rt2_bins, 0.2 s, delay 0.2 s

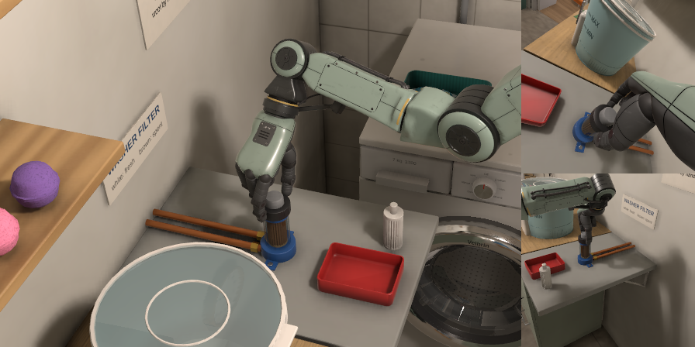R 682 -14 127, 0 0 -100, 24 97 0, 40, tips 19 15 148, 19 95 150, 8 54 76, -13 51 67. Base. Camera 191 1058 1198, 33 -69 -65, -93 -37 -8

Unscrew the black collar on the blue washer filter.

0 128 128 128 128 128 68 155 128 129 128 128 127 128 128 128 130 128 127 132 128 128 128
